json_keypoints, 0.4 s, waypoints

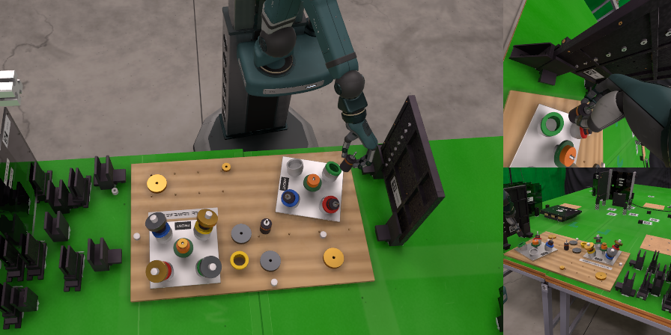R 503 109 139, 18 -34 -93, 71 70 -12, 25, tips 15 27 124, 22 67 125, 4 67 125. Base. Camera 1157 -405 1448, -46 15 -88, 22 97 6
{"arm": {"points": [481.4, 149.1, 250.1, 487.0, 93.3, 141.7, 518.6, 124.3, 136.5], "thumb": [15.5, 27.2, 124.2], "index": [21.5, 66.7, 125.1], "middle": [3.7, 66.9, 125.1]}, "base": [0.0, 0.0, 0.000]}

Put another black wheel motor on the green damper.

{"arm": {"points": [448.9, 147.3, 221.6, 461.7, 90.9, 115.4, 480.8, 112.9, 110.2], "thumb": [16.4, 42.8, 119.9], "index": [20.3, 58.5, 122.4], "middle": [4.2, 61.5, 123.4]}}
